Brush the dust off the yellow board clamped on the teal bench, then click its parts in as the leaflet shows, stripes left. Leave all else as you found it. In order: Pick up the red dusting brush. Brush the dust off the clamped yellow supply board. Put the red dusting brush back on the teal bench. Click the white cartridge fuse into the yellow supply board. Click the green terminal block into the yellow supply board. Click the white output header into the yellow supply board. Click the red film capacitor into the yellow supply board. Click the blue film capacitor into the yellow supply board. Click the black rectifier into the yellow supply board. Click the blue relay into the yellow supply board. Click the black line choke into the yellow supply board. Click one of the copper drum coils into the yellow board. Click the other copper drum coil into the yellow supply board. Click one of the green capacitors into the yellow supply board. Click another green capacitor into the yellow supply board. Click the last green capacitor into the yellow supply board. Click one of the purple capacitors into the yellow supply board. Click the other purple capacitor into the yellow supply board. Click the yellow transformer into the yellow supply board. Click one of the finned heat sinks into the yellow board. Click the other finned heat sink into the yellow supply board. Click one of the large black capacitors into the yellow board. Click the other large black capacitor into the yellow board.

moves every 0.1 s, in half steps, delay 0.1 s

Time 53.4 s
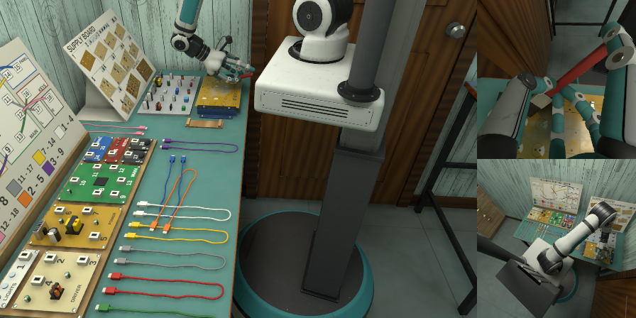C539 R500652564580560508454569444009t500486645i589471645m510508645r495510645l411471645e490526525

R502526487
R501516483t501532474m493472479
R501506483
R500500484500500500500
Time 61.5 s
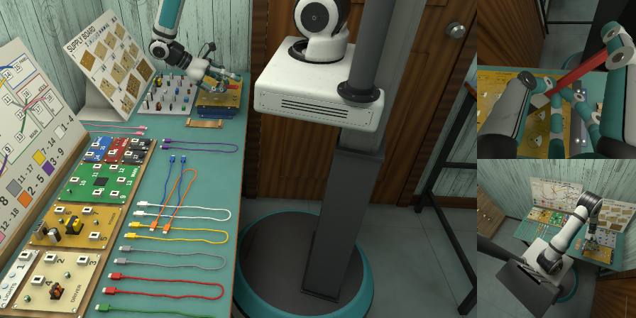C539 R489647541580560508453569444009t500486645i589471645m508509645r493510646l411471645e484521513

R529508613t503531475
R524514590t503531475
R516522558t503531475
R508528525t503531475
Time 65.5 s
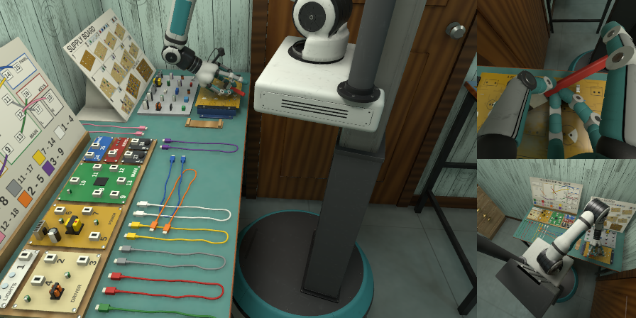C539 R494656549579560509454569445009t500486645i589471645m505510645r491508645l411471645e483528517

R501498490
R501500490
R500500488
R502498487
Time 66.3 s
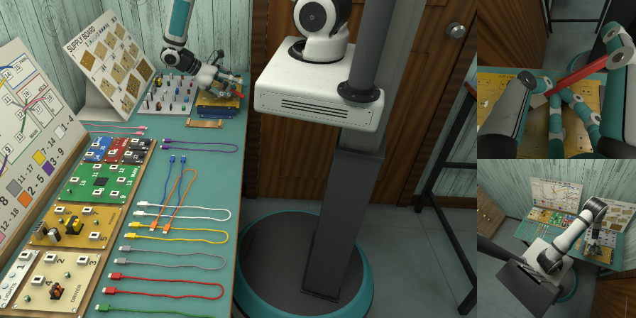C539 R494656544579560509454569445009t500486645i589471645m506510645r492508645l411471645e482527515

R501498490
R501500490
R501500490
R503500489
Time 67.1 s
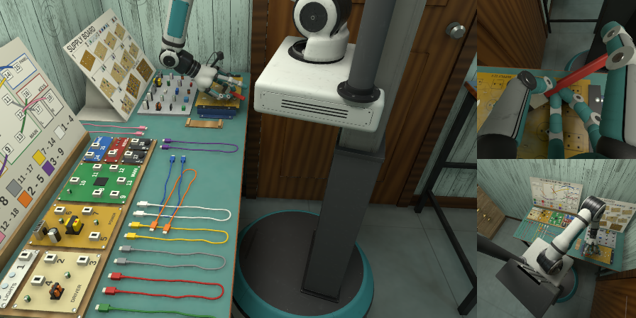C539 R493656540579560509454569445009t500486645i589471645m506510645r492509645l411471645e481526513

R501500490
R501500490
R503500489t499531475r506485490
R501498490
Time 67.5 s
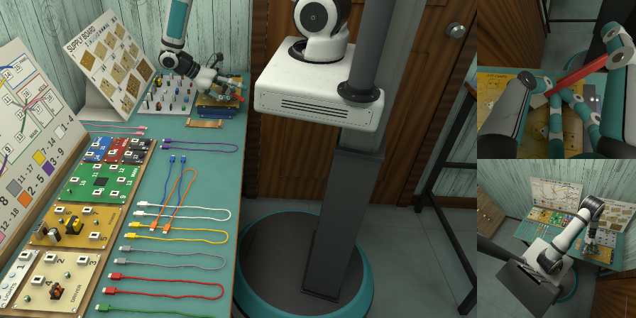C539 R493656538579560509454569445009t500486645i589471645m506510645r492509645l411471645e481526512

R501498490
R501500490
R503500489
R503500489
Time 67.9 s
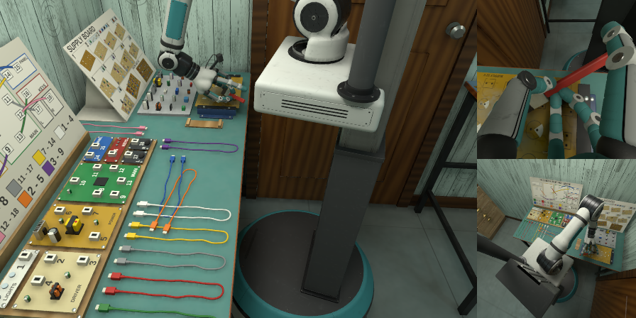C539 R493656536579560509454569445009t500486645i589471645m506510645r492509645l411471645e480525510

R501498490
R501498490
R501500490
R501500490
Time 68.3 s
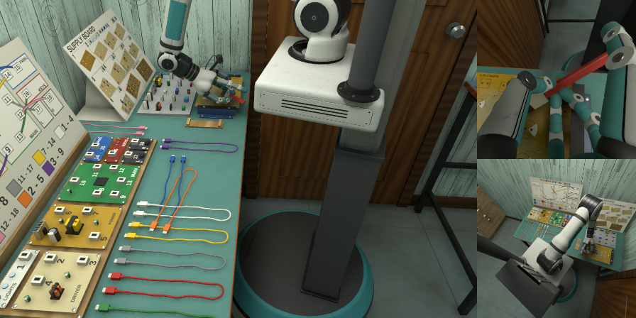C539 R493656533579560509454569445009t500486645i589471645m506510645r493509645l411471645e480525509

R501500490
R501498490
R502498492
hold
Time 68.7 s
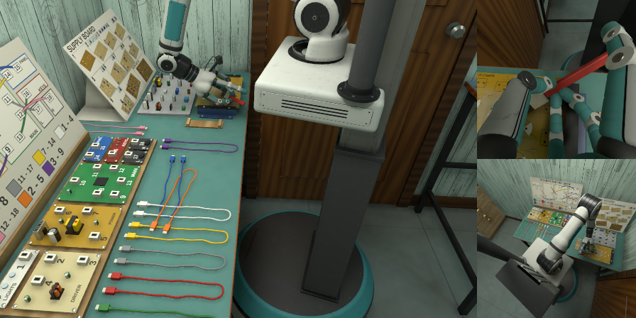C539 R493656531579560509454569445009t500486645i589471645m506510645r493509645l411471645e479524508

hold
hold
R502480492t499531475r507485490
R500464488
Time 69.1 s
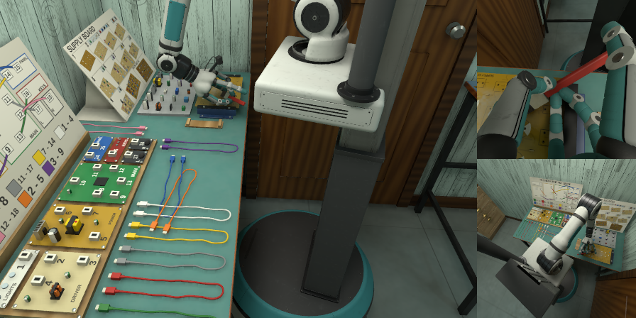C539 R493654531579560509454569445009t500486645i589471645m508509645r494509645l411471645e480523507

R496464509
R493476539m494472479r502482490
R485488579
R478496611m491473479r499482491
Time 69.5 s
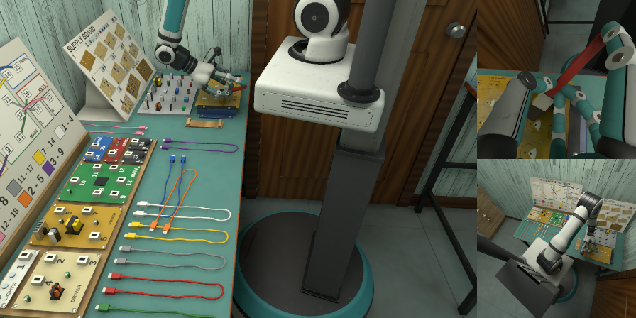C539 R490649539579560509454569445009t500486645i589471645m512507645r498510644l411471645e483521510

R478498626t500533472r498482492
R479500620t500530476m490473478r496485493
R485510588
R492520552
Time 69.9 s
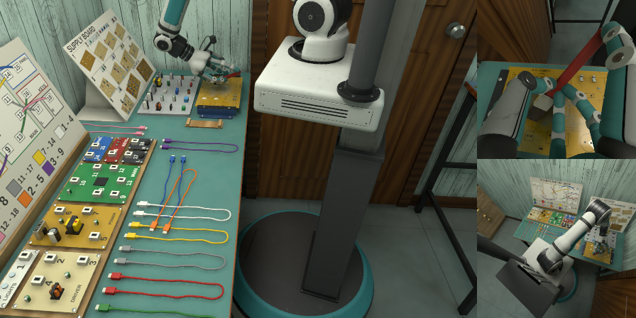C539 R486650563580560508453569444008t500487644i589471645m512507645r499509643l411471645e485530522

R495530519t501530476m489473478r495484494
R498534497
R500526493t501531476r494485495
Rt501532475m489473478
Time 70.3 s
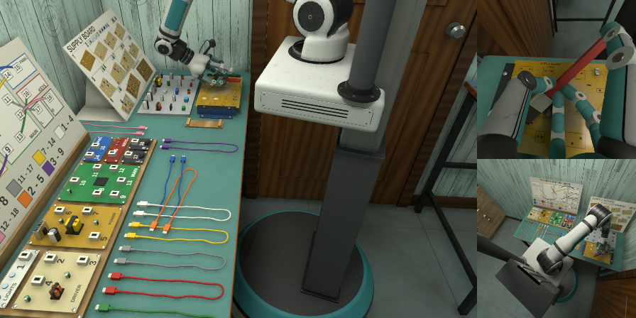C539 R485656565580560509454569445008t500485645i589471645m510508645r497508643l411471645e484536523

R499502498t501532474m490472477r495486495
Rt502532474
Rt502532474r494486495
R501500495t502532474
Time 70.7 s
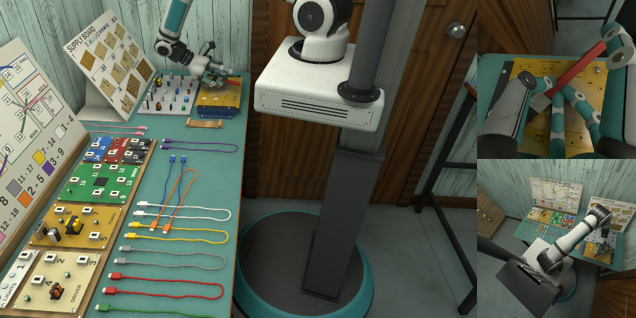C539 R485656565579560509454569445009t500485646i589471645m510508645r497508644l411471645e483536523

R501500490t502533474m490473478
R500500488t502532474r494485495
R502500487t502532473
R502500487t502532473m491472477
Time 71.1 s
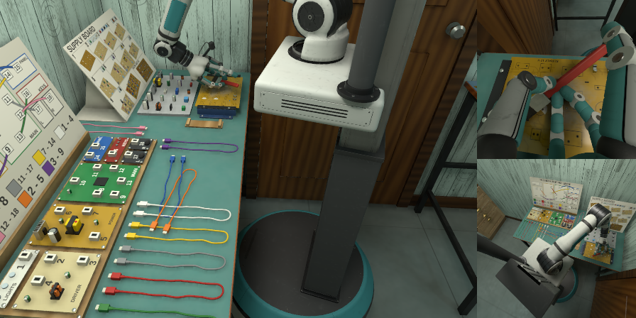C539 R485656563579560509454569445009t500485646i589471645m508509645r495509644l411471645e483535522

R503498489t502532473
R501498490t502532474
R501500490t502532474
R501500490t502532474
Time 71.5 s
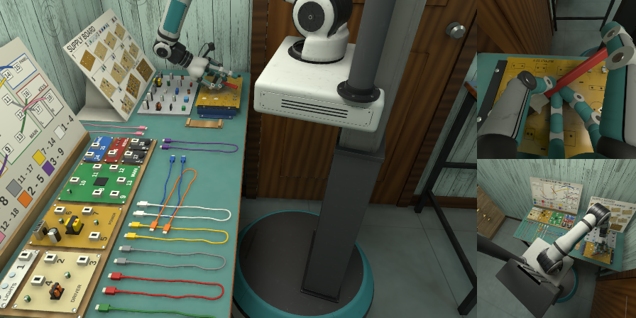C539 R485656560579560509454569445009t500486645i589471645m507509645r494509645l411471645e482534521

R503498489t502532474
R503498489t502532474
R500500488t502532474
R500500488t502532474m493471478r496485494
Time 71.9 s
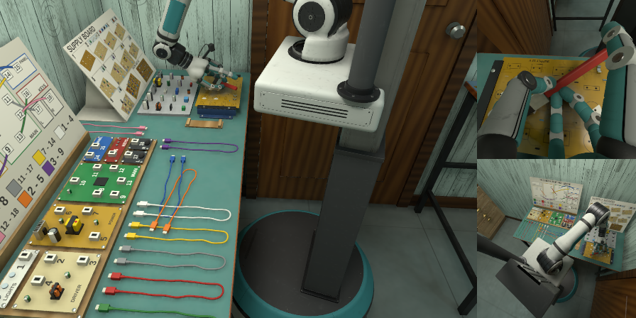C539 R484656558579560509454569445009t500486645i589471645m507509645r493509645l411471645e482534520

R501500490t502532474
R501498490t502532474
R503498489t502532474
R503500489t502532474
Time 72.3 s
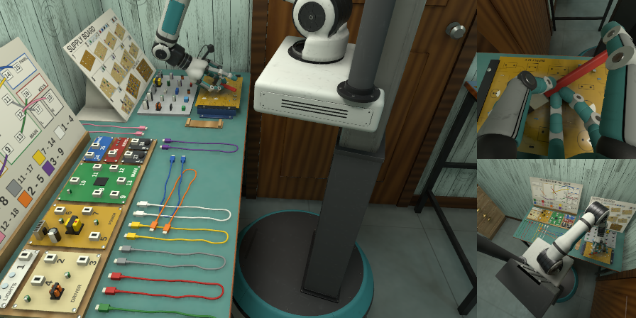C539 R484656556579560509454569445009t500486645i589471645m507509645r493509645l411471645e482533519

R501500490t502532474
R501498490t502532474
R503498489t502532474m494470478
R501498490t502532474
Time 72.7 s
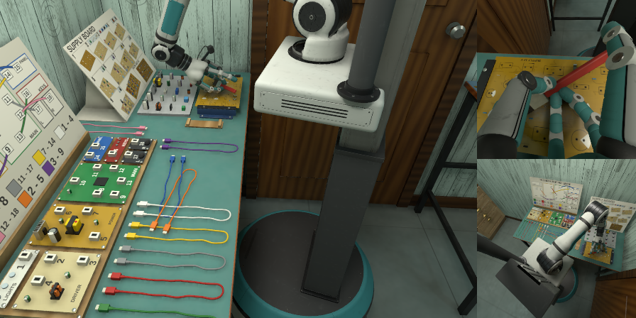C539 R484656554579560509454569445009t500486645i589471645m507509645r493509645l411471645e481533518

R501498490t502532473
R501498490t502532473m495470477
R501500490t502532473
R501500490t502532473r497486494
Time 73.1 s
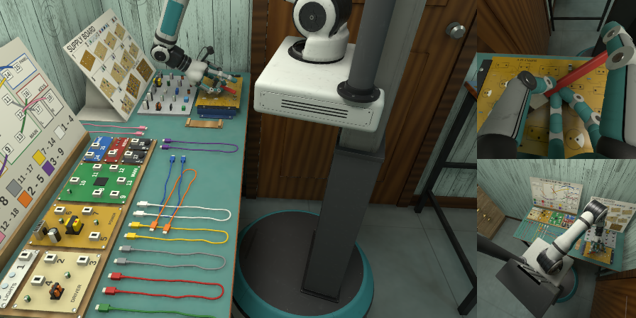C539 R484656552579560509454569445009t500486645i589471645m507509645r493509645l411471645e481532517

R503498489t502532473
R503498489t502532473
R501500490t502532473
R501500490t502532474
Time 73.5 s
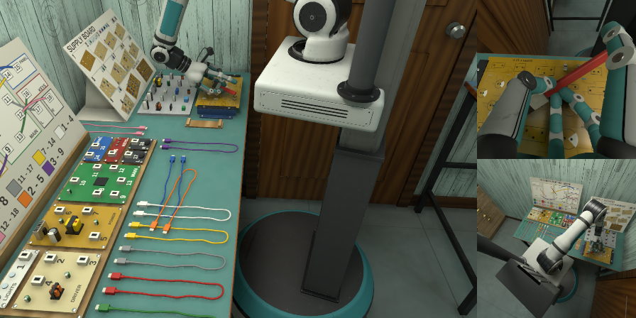C539 R484656550579560509454569445009t500486645i589471645m507509645r493509645l411471645e480531516

R500498488t502532474
R500498488t502532473
R501500490t502532474
R502500492t502532474
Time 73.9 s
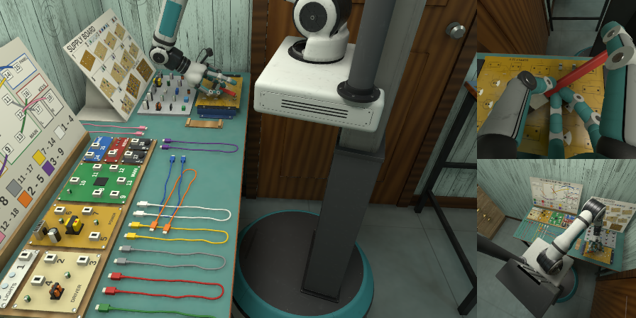C539 R484656547579560509454569445009t500486645i589471645m507509645r493509645l411471645e480531515

R501500490t502532474
R503498489t502532474
R503498489t502532474
R501500490t502532474m495470478
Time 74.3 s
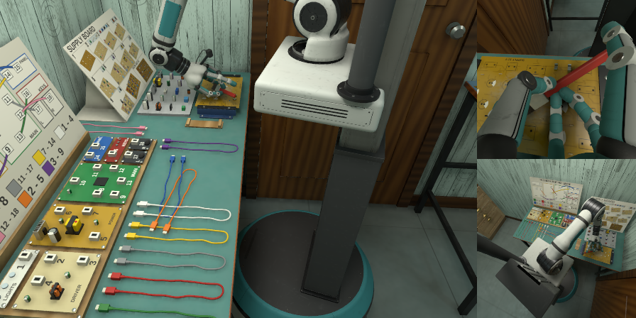C539 R484656545579560509454569445009t500486645i589471645m507509645r493509645l411471645e479530514

R501500490t502532474
R501498490t501532474
R501498490t501532474r498486494
R501500490t501532474
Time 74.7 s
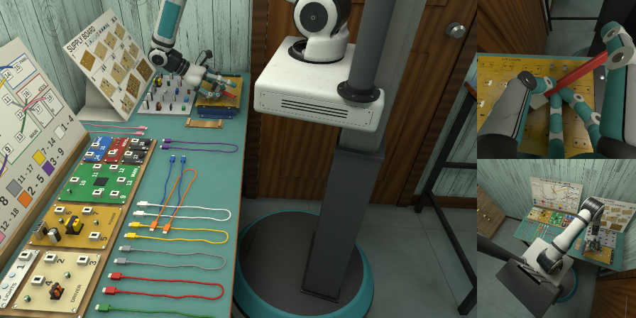C539 R484656543579560509454569445009t500486645i589471645m507509645r493509645l411471645e479530512

R501500490t501532474
R503498489t501532474
R503498489t501532474
R501498490t501532474
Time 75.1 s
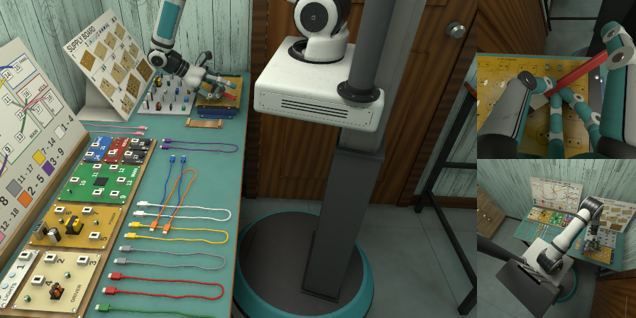C539 R484656541579560509454569445009t500486645i589471645m507509645r493509645l411471645e479530511

R499498491t501532474
R501498490t501532474
R501500490t501532474
R501500490t501532474
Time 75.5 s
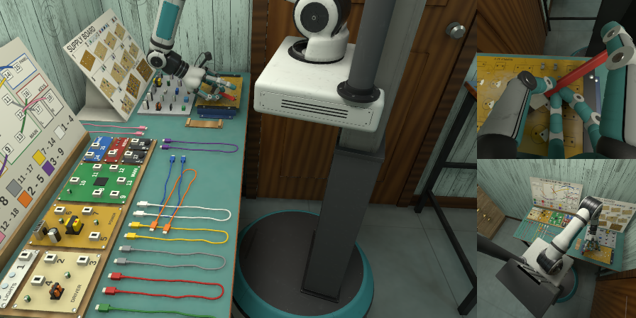C539 R483656539579560509454569445009t500486645i589471645m507509645r493509645l411471645e478529510

R502500492t501532474
R504498491t501532473
R503498489t501532473
R500498488t501532474
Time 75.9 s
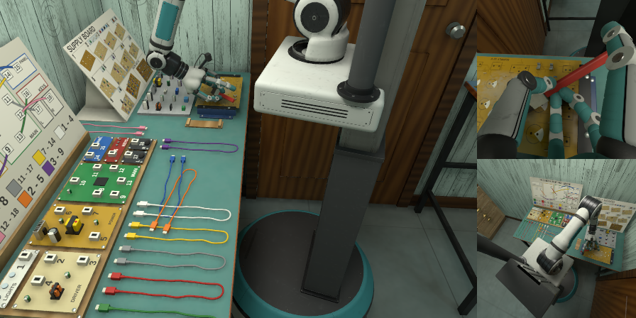C539 R483656536579560509454569445009t500486645i589471645m507509645r492509645l411471645e478529509

R501500490t501532474
R501500490t501532474
R501500490t501532473
R501498490t501532473m496470478
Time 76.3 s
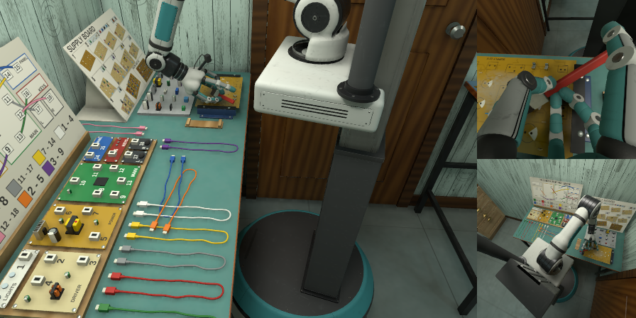C539 R483656534579560509454569445009t500486645i589471645m506509645r493509645l411471645e477528508

R501498490
R501500490
R502500492
hold
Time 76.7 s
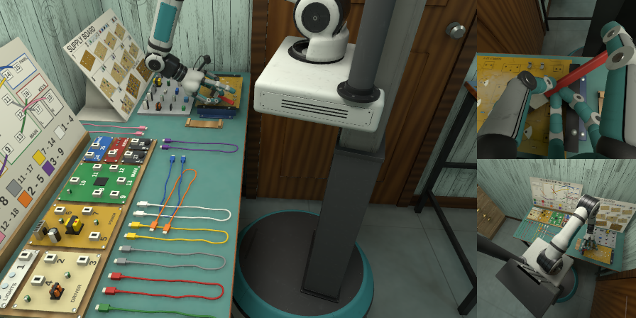C539 R483656532579560509454569445009t500486645i589471645m507509645r493509645l411471645e477528507

hold
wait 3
R503500498
hold
hold
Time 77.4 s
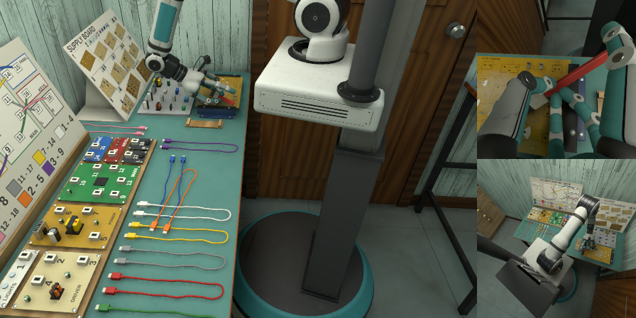C539 R483656532579560509454569445009t500486645i589471645m507509645r493509645l411471645e477528506

hold
R500480493
R501464490
R504462507t501532473r499486493
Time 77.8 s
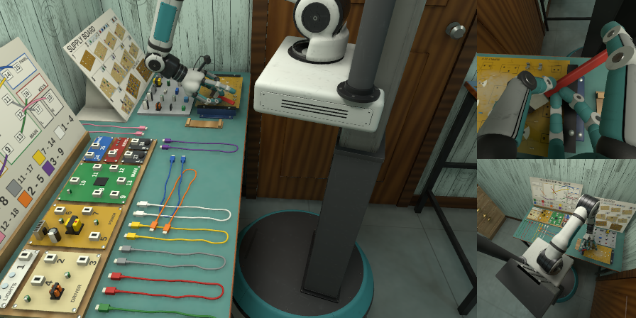C539 R483653531579560509454569445009t500486645i589471645m507509645r493509645l411471645e478525505

R512474535
R519486577
R524494609t501532474r498484494
R527498622
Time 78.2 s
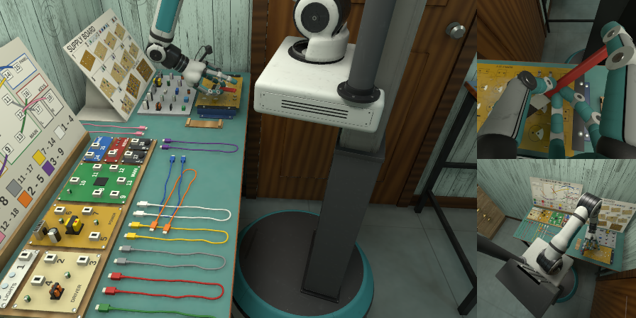C539 R485649542579560509454569445009t500486645i589471645m508509645r494510645l411471645e482524513

R525502618t501531474r497484493
R520510588t501532474
R514520550t501532474
R506530517t501532474
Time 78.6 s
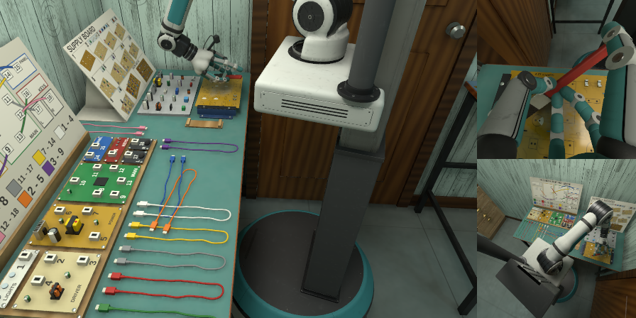C539 R490650564579560508454569444009t500486645i589471645m508509645r494510645l411471645e486530523

R501534497t501531474
R500522493t501531474
Rt502532474m494471478r496484494
Rt502530475m494471478r498483492
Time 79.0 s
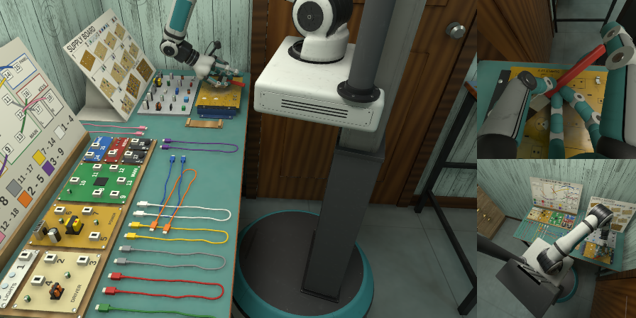C539 R490656564580560509454569445009t500488644i589471645m508509645r493511646l411471645e485533524

R502500499t501529476r499481491
Rt501528477m494470477r500480490
R502500496t501528478
R502500492t501527479r502479489
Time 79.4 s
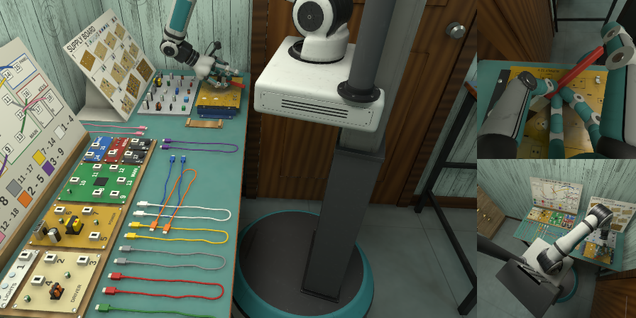C539 R490656564579560509454569445009t500490642i589471645m507510645r492512647l411471645e485533524

R501500490t501527479m494469477
R503500489t501526480r503479488
R503498489t501525481r504478487
R501498490t501524481m495468475r505477486
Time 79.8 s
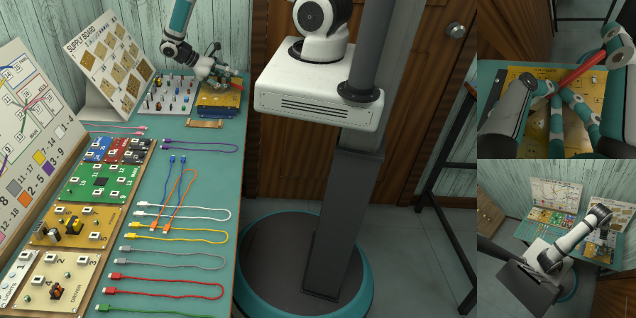C539 R490656562579560509454569445009t500492641i589471645m506512646r490513648l411471645e485532523

R500500488t501522483m494467475
R502500487t501519486m496468477r505478487
R503500489t501515491i501500500m497471480r504481489l499499500
R503500489t501511494i503499499m498474483r504483490l497499499
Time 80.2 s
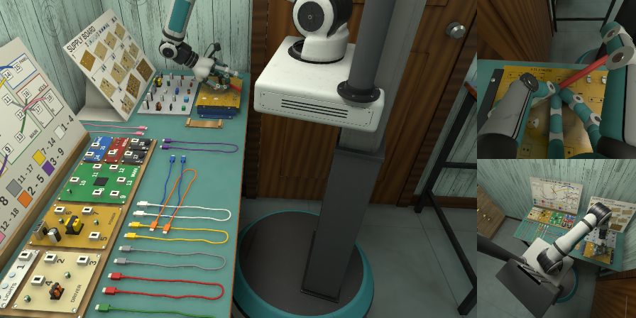C539 R490656560579560509454569445008t500494640i589471645m505512646r489513648l411471645e484532522

R503500489t501507497i505499498m499478487r503486493l495498498
R503500489t501506497i506498497m499481489r501492496l494498497
R503500489t501503499i507498496m499485492r498499501l494498496
R503500489t501500501i507498496m501490495r500502501l493498496
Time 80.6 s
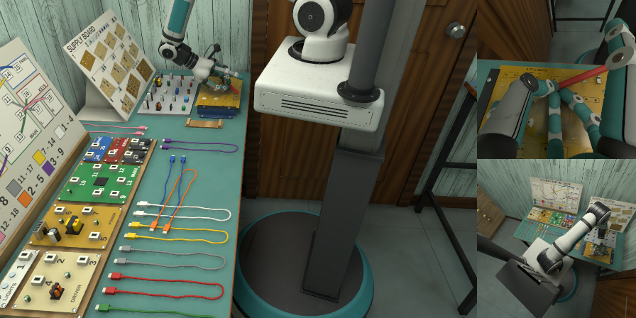C539 R490656557579560509454569445007t500491643i595469642m505512646r490507645l405469643e484531521

R501498490t500499501i507497495m501492496r501503501l493498495
R501498490i507498495r501504501l493498495
R501500490m501496498r504500498l495498496
R501500490t500504498r504498498
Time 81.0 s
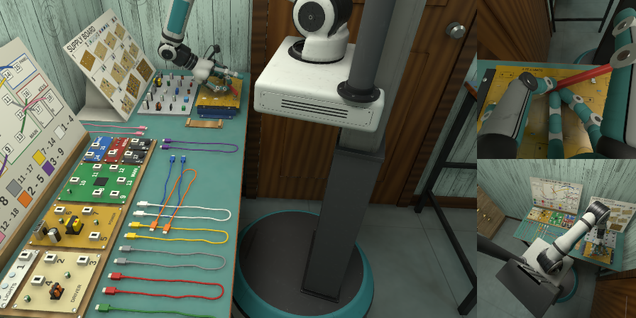C539 R490656555579560509454569445011t500487645i603467637m505512645r491510646l397467637e483531520

R501498490t500506497m500495498r504496497
R501498490
R501498490t500506497m498492496r504497498
R501498490i499500501m497492496r504496497l501500501
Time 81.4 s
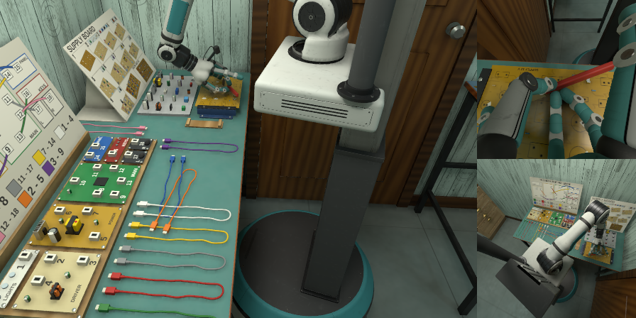C539 R489656553579560509454569445009t500488645i605466636m506513646r493508645l395466635e483530519

R503498489
R503500489
R500500488t500506497m496491495r505495497l501501501
R500498488
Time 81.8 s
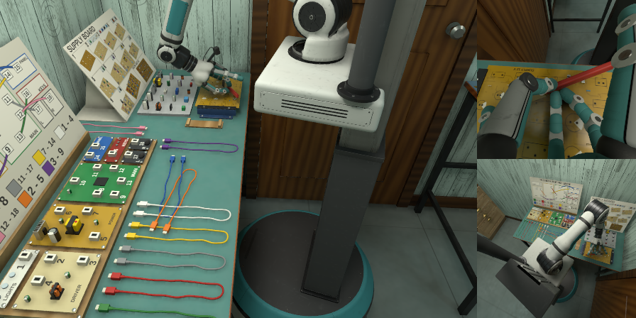C539 R490656551579560509454569445008t500489645i604466637m506513646r493508645l396466636e482530518

R501498490
R501498490t500507496i499500501m496490494r506495495l501500501
R501500490
R501500490
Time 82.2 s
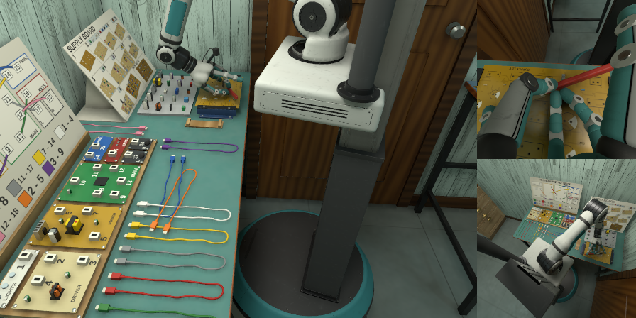C539 R489656549579560509454569445008t500489644i604466637m506513646r493508645l396466637e482529516

R501498490t500506497m495489494r506494495l499500499
R501498490i501500499
R501498490
R501498490t500507496i500500499m495489493r507493494l501500501
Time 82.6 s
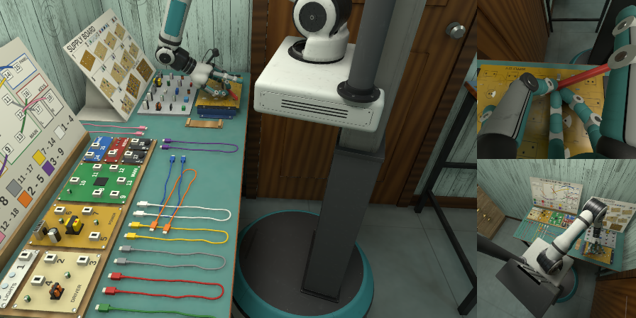C539 R489656547579560509454569445008t500489644i603466637m505512646r493508645l396466637e481529515

R501500490t500509495i498500501m494488492r508492494l502501501
R501500490
R503498489t500510495i498501501m493487491r509491493
R503498489i499501501r509491492l501500501
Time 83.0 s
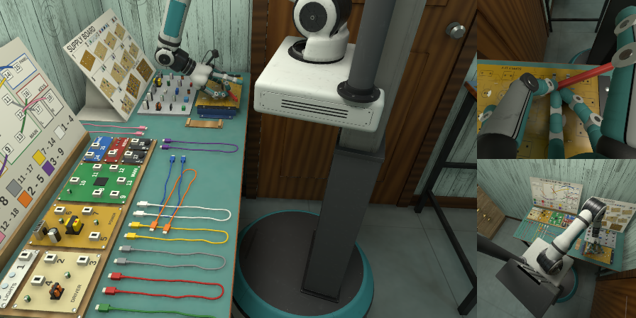C539 R489656544579560509454569445007t500490644i602467638m505513646r493508645l398467638e481528514

R501500490t500509495i499501501m492485490r510490491
R501500490t500510494m492484489r510489490l502500501
R502498492i498500501r511488489
R502498492t500511493m491483488l502501501
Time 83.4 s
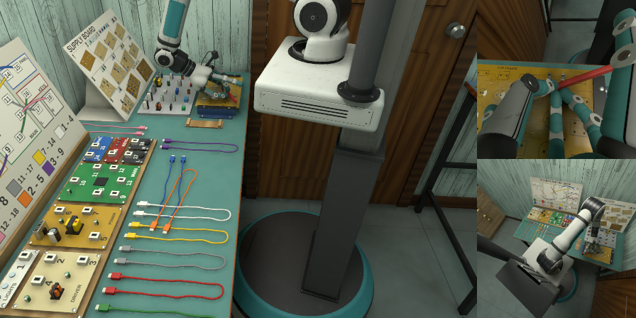C539 R489656542579560509454569445007t500491644i601468639m505513646r493508645l400467639e480528513

R501498490i498500501m491483487r512487488
R501498490t500512492m490482486l501501501
R501500490i499501501m490481486r513486487l502500501
R501500490t500512493i498501501m489481485r514485486l502500501
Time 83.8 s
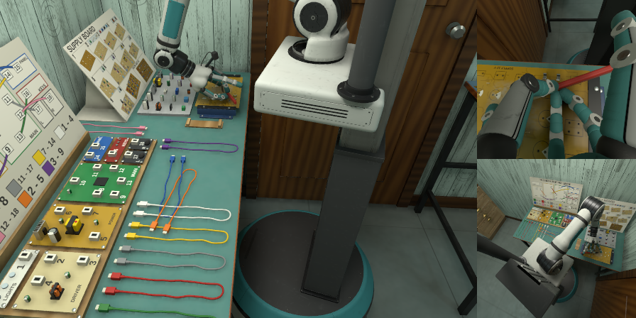C539 R489656540579560509454569445006t500492643i599468640m504513646r493509645l401468640e480527512

R501498490i498501501m489480484r514484485
R501498490t500512492i498501501r515484484l501501501
R503498489t500513492m488479483l502501501
R503500489i499500501m488478482r516483482
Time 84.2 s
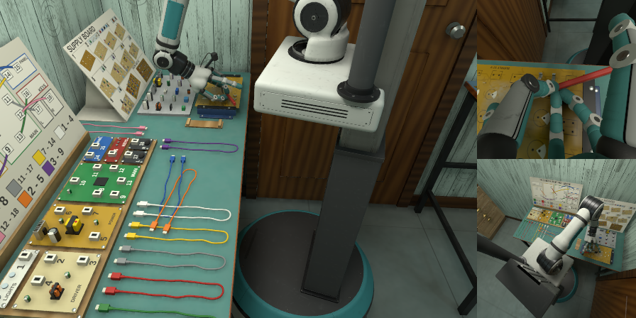C539 R489656538579560509454569445006t500492643i597469641m504513646r493509646l403468641e479527511

R501500490
R501498490t500514491i498501501m487477481r517481481l501500501
R501498490
R501500490t500515490i498501501m486476479r518480479l502501501
